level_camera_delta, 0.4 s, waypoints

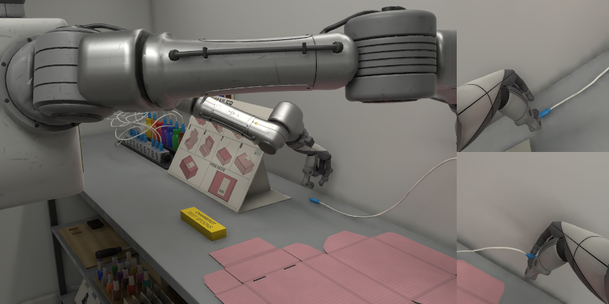R 489 287 888, 8 99 6, 83 -10 55, 1, tips 18 38 122, 19 61 123, 7 48 68, -11 46 60. L 242 461 1234, 0 100 0, -82 0 -58, 11, tips 17 -32 122, 18 -70 124, 7 -47 80, -11 -43 71. Base. Camera 1361, 0 28 96, 100 1 0

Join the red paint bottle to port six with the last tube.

R500500500500500500499t501510497i501492497m500500500r500500500 L498549494500498500501t500500500i500500500m500500500r500500500 B500500500
